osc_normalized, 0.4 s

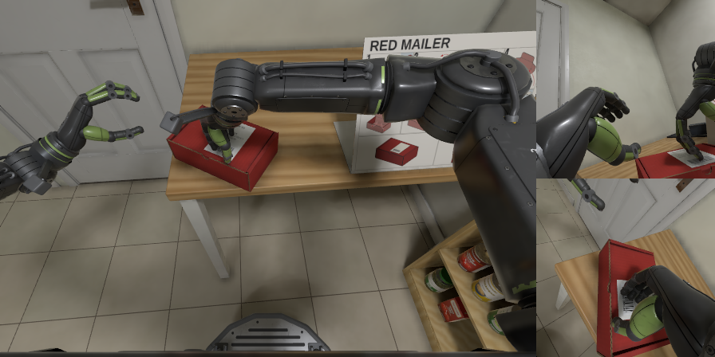R 483 105 892, -8 -6 -100, 84 54 -10, 39, tips 15 20 124, 21 74 126, 4 74 125, -12 75 121, -27 76 109. L 516 277 968, 44 -85 -30, -43 9 -90, 52, tips 15 -13 124, 21 -80 125, 4 -81 125, -13 -80 121, -28 -82 110. Base. Head 0 54. Camera 96 3 1325, 58 0 -81, 0 -100 0

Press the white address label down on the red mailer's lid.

[-0.051, -0.071, 0.254, 0.049, -0.096, -0.135, -0.04, 0.000, -0.026, 0.006, 0.000, 0.017, 0.000, -0.001, 0.017, 0.000, 0.000, 0.028, 0.000, 0.000, 0.031, 0.000, -0.002, -0.001, 0.002, 0.000, 0.000, 0.000, -0.08, 0.000, 0.000, 0.000, 0.000, 0.000, 0.000, 0.000, 0.000, 0.000, 0.000, 0.000, 0.000, 0.000, 0.000, 0.000, 0.000, 0.000, 0.000, 0.000, 0.000]
